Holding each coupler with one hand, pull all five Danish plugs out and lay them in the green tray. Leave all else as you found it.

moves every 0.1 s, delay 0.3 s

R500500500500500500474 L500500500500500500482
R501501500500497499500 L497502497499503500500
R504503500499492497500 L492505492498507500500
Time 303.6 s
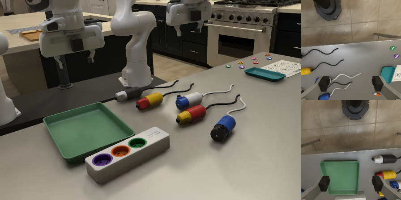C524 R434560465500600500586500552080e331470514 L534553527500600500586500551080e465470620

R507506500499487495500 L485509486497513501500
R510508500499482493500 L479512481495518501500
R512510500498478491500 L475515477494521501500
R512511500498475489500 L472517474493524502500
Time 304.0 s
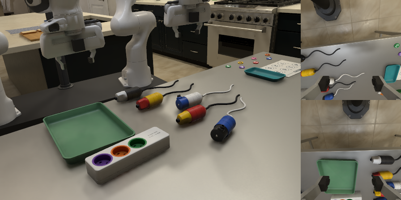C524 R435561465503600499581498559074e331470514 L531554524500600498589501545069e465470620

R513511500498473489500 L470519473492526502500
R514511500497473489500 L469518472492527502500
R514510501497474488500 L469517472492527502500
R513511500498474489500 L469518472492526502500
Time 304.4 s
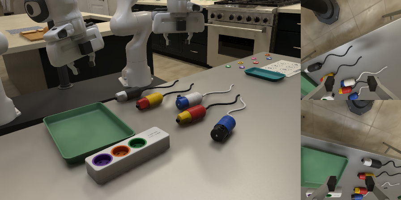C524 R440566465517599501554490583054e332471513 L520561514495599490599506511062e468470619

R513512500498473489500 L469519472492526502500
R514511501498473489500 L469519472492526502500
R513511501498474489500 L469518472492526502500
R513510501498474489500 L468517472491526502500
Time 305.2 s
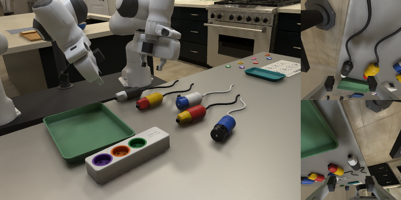C524 R452575465541589519471493596054e342473506 L492577490476595479575505434062e475470601

R504503501499492496500 L490505491497508501500
R502501500500497498500
L500500500
L500500500500500500500
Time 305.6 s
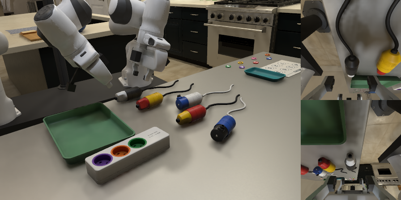C524 R456578465544585528447500585054e346476502 L483582483469593480556500417062e476472591

hold
L500500500
L498504499
L496513497
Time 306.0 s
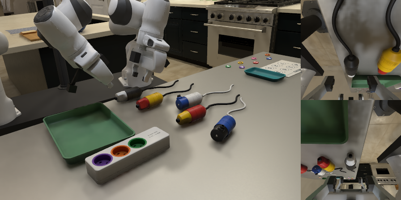C524 R456578465545585529445500584054e347476502 L483582483469593480554500416062e476472589

L493522495
L491527493
L491524494
L494517496500500500460
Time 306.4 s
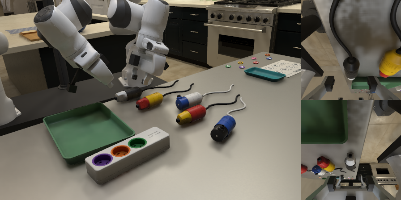C524 R456578465545585529446500584054e347476502 L482586482469593480554500416062e476473587

L498509498500500500460
L499505499500500500460
hold
hold
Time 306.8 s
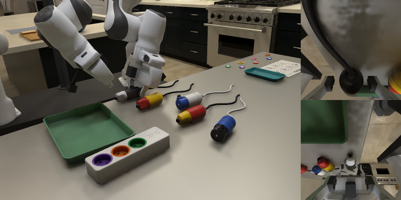C524 R456578465545585529446500584054e347476502 L479595480469593480554500416062e475475579

L500500500500500500460
L500500500500500500490
L500500500500500500490
L500500500500500500490
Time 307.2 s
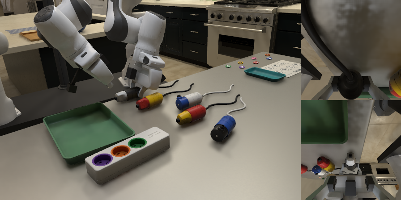C524 R456578465545585529446500584054e347476502 L478596479469593480554500416040e475476578

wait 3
L500492500
L500483500
L500474500
L500472500
L500474500
L500480500
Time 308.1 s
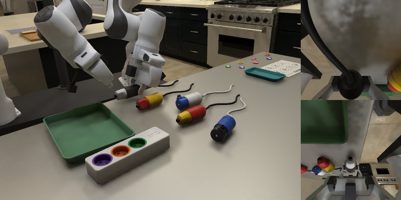C524 R456578465545585529446500584054e347476502 L478592479469593480554500416040e475475580

L500489499
hold
hold
hold
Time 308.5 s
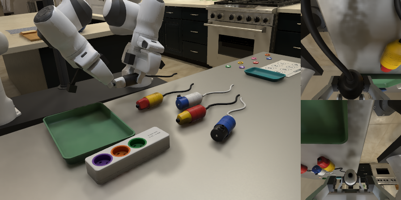C524 R456578465545585529446500584054e347476502 L478582480469593480554500416040e475472588

hold
R505502503
R511504507
R516506511
R516506511
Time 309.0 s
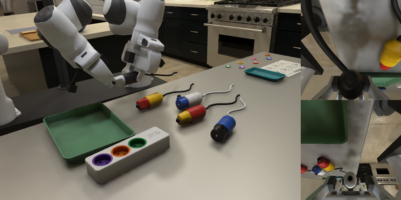C524 R456578465545585529446500584054e347476502 L478581479469593480554500416040e475472588

R513504509
R508503506500500500460
R504501502500500500460
R502501501500500499460
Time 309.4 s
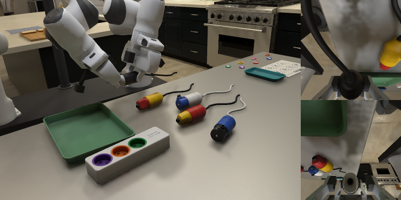C524 R462580469545585529446500584054e351478500 L478581479469593480554500416040e475472588

R501500500
R500500500500500500460
R500500500500500500471
L499499500
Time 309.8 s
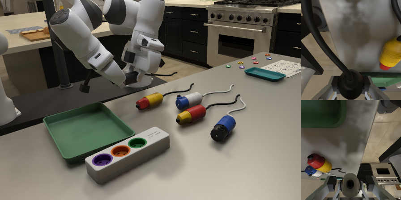C524 R465581471545584529445500584050e352479500 L478581479469593480554500416040e475472588

hold
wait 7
R495500497
R489500493
R484501489
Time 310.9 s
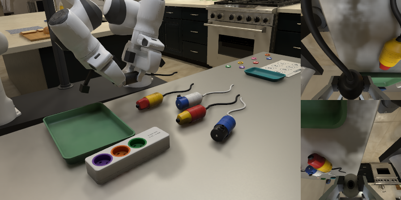C524 R465581471545584529446500584023e352479500 L478581479469593480554500416040e475472588

R482501486
R480501483
R478500480
R477500480
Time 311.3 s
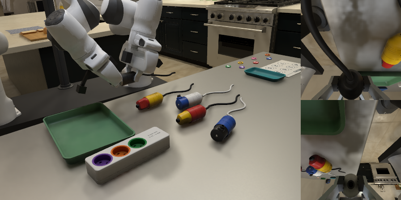C524 R462581470545584530445500584023e351478500 L476581479468593480554500416040e474472588

R485499490 L502499501
R492499496
R497500498500500501500
hold
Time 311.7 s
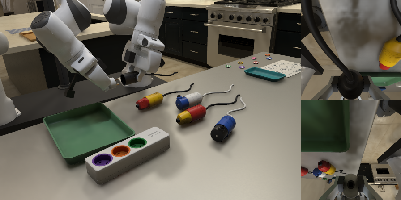C524 R453581463546584529446500584023e347476500 L478580479468593480554500416040e475472588

hold
hold
R497499492500500501500 L500503500
R494498484499500502500 L500507500
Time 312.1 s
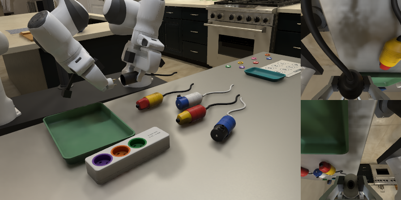C524 R452581463545585529445500584023e346476501 L478581479469593480554500416040e475472588

R490497475498501503500 L500511500
R488497470497501504500 L500512500
R486496462496501505500 L500515500
R484499458496501506500 L500517500
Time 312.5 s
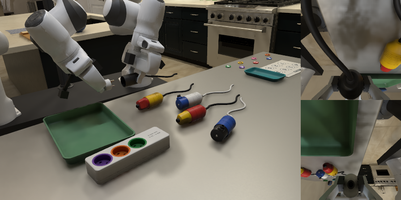C524 R450581458543586528445500584023e346476500 L478583479469593480554500416040e475473587

R485510463496501506500 L500517500
R488522471496501505500 L500515500
R494529484497501504500 L500512500
R498528495 L500509501
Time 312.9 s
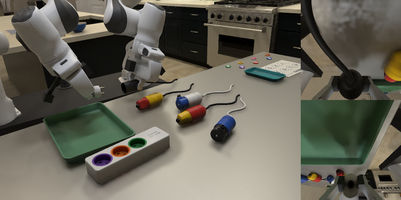C524 R444580442536590523447500585023e345477497 L478589479468593480554500416040e475474583

R500521501 L500506500
R500513501500500500531 L500505500500500500522
R500506500 L500503500
R500503500
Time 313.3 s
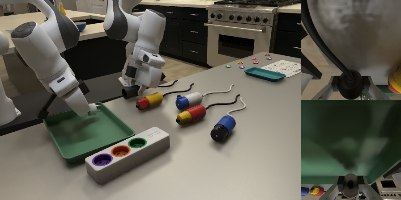C524 R441592436532593520447500585023e350481491 L478594479469593480554500416040e475475579

hold
hold
hold
hold
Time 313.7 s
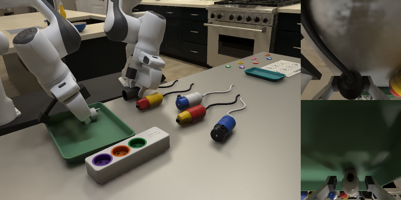C524 R441594436532593520447500585054e351482489 L478596479469593480554500416046e476476578

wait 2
R499492500 L501494501
R499483499 L502487502
R505474500497499497500 L505480501500499500500
R515472503495497495500 L509478499500498500500
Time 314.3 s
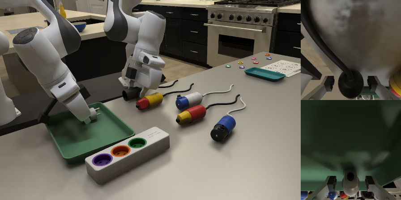C524 R441594436532593520447500585054e351482489 L478595479469593480554500416062e476476578

R529476509493496493500 L517478494500497500500
R541483512491495491500 L525480487500496500500
R546491515490495491500 L531487482500496500500
R546494515490495490500 L531493480500496500500
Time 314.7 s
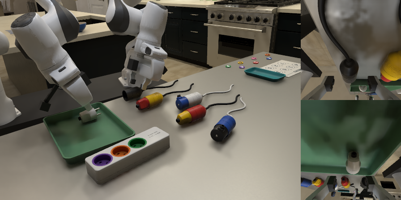C524 R444585436535592517446505584054e348479493 L481588480469593479555500417062e476474583

R543496515491495491500 L528497482500496500500
R538497512492496492500 L524499484500497500500
R530497510494497493500 L517499488499498500500
R521498506496498495500 L513499491499498500500
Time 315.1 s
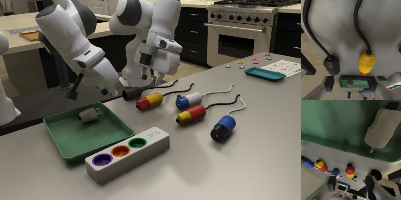C524 R465579442548588506441527576054e353481494 L494581471471593478561500421062e478475581

R510499503 L508500495
R504500501499500499500 L502500498500499500500
hold
hold
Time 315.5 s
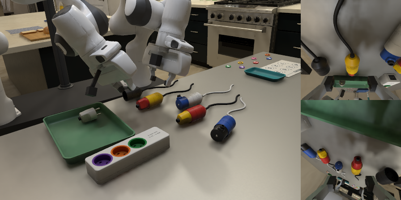C524 R476577446554584501440537571054e359485493 L501581466471593476563500423062e481477576

L498508498
L495517496
R500500500 L493525494
L492526493
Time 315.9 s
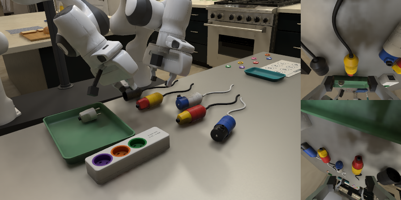C524 R477578446554584501441538571054e359485493 L501581466471593476564500423062e481477576

L493521494
L495514497500500500460
L499506498499500500460
L499503499499500500460
